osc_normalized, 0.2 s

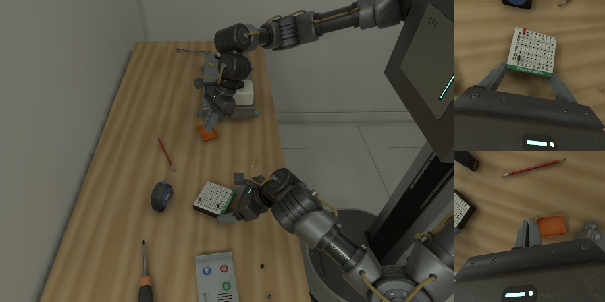R 649 -136 897, 39 23 -89, 46 -89 -3, 4. L 584 126 842, 61 -29 -74, -43 -90 0, 89. Camera 601 617 1577, -1 -69 -73, -100 2 0

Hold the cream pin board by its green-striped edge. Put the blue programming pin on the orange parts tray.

[0.017, -0.151, -0.071, -0.067, 0.076, -0.155, 1.00, 0.000, 0.000, 0.000, 0.000, 0.000, 0.000, -0.44]
